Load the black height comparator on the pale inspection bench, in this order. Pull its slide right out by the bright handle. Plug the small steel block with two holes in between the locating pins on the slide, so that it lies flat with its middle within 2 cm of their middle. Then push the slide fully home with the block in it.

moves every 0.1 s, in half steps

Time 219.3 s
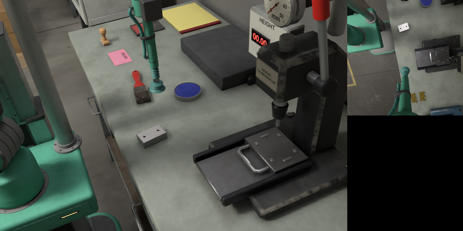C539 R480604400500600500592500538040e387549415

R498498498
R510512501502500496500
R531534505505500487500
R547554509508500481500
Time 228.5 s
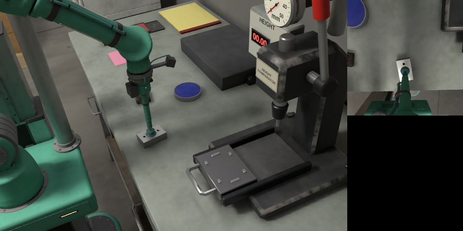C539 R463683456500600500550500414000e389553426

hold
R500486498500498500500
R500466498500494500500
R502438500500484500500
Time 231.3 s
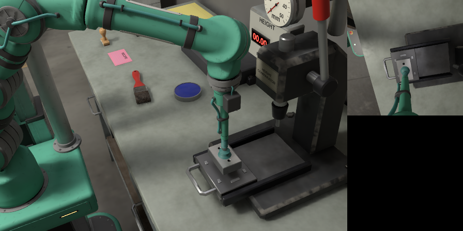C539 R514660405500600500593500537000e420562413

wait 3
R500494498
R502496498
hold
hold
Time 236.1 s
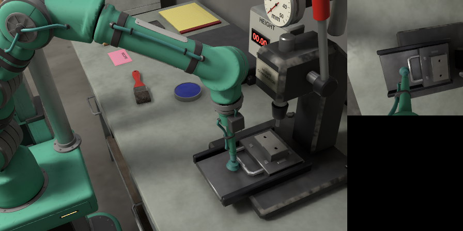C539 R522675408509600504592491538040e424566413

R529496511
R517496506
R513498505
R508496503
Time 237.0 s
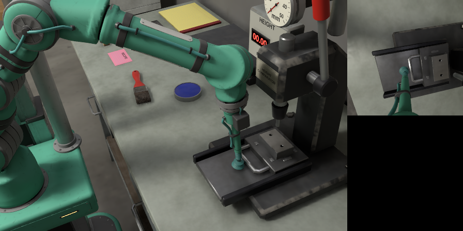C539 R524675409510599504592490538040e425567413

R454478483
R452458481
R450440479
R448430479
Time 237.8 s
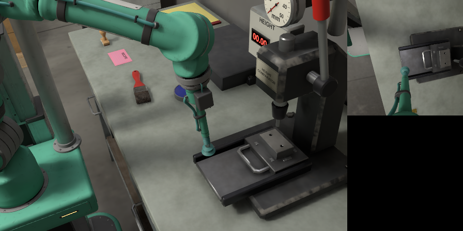C539 R503651401510599504592489537040e403555412

R485478493
hold
R498498498
hold
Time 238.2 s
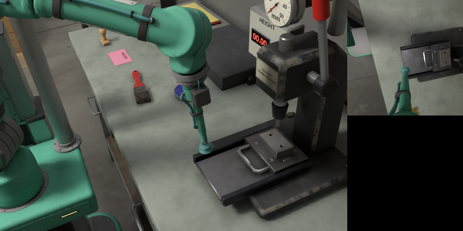C539 R502650400510599504592490537040e402554412

hold
hold
R498498500
hold
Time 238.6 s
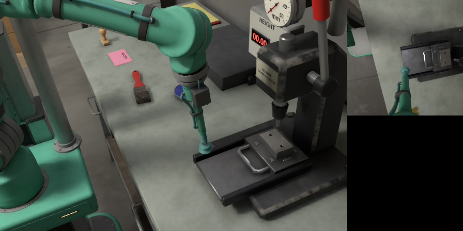C539 R502650400509599504592490537040e402554412

hold
hold
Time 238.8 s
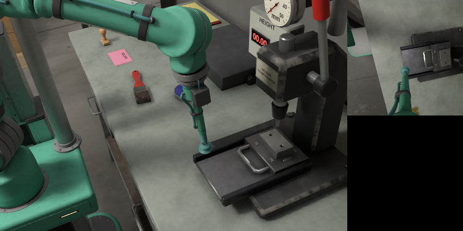C539 R502650400509599504592490537040e402554412

hold
hold
hold
hold
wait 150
done
